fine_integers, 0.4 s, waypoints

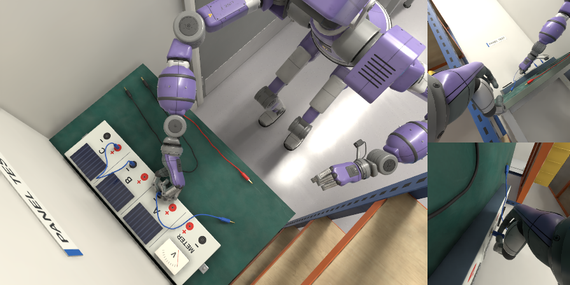R 783 -25 60, 94 -1 -35, 1 100 -1, 0, tips 16 36 106, 19 56 108, 7 46 62, -10 43 56. L 405 280 43, 74 -34 -57, -52 25 -82, 11, tips 18 -29 106, 18 -66 107, 6 -43 74, -10 -40 66. Base. Camera 760 209 1123, -20 -21 -96, -71 70 -1
78295,-2493,6032,-26,19300,-195,0,1648,3569,10594,1850,5584,10842,654,4555,6203,-1014,4306,5562,40495,28043,4257,-12970,20387,-10572,1073,1778,-2858,10639,1775,-6553,10732,644,-4308,7440,-1005,-4001,6612,0,0,0

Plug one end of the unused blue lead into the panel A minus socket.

78189,-2738,4289,-63,19368,-234,29,2082,5905,9030,2448,3293,9042,655,4572,6169,-1016,4303,5570,40577,28021,4232,-12975,20393,-10565,1112,1780,-2811,10626,1772,-6558,10727,641,-4308,7448,-1004,-4008,6660,-10,23,-2
